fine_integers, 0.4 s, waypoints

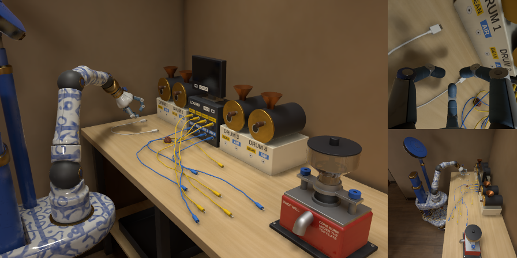R 524 373 80, 62 -3 -78, 34 -89 30, 31, tips 0 -23 132, 20 12 132, -20 11 132. Base. Camera -170 -1165 599, 52 78 -34, 83 -56 -1
52395,37301,7959,27318,6369,9427,3064,0,-2317,13239,2032,1178,13220,-2029,1148,13235,0,0,0

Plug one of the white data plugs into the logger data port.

51958,30200,6336,27305,4917,9027,3075,0,-2309,13239,2039,1192,13214,-2043,1148,13228,22,4,-1
